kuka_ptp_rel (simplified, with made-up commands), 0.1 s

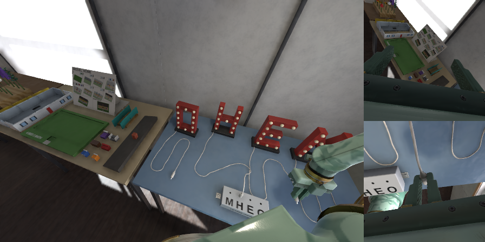R joints -32 112 -39 112 112 -27 41, 137 -507 112, -20 10 -97, -51 -86 1, 11. L joints -1 70 61 138 -143 103 15, 363 445 616, 95 10 -29, 18 -96 23, 110. Torso joints 466. Base. Head -17 44. Camera 109 -24 687, 68 -21 -70, -29 -96 0

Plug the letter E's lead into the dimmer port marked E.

R: PTP_REL {A1 -0.95, A2 2.45, A3 -1.60, A4 2.24, A5 -12.94, A6 5.28, A7 10.34}
R: GRIP(0.2)
L: PTP_REL {A1 0.08, A2 0.15, A3 0.12, A4 -0.02, A5 0.09, A6 0.14, A7 0.01}
